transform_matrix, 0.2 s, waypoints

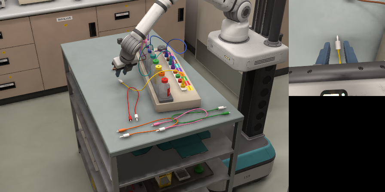R 722 34 62, 9 -49 -87, -99 -17 0, 30. Base. Camera 1173 1487 924, -30 -78 -55, -92 38 -3
matrix: 0.146 -0.985 0.089 0.722 -0.855 -0.171 -0.490 0.034 0.498 -0.005 -0.867 0.062; gripper: 0.030
base: 0.000 0.000 0.000

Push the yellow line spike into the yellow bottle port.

matrix: 0.144 -0.985 0.092 0.720 -0.856 -0.170 -0.488 0.033 0.497 -0.009 -0.868 0.058
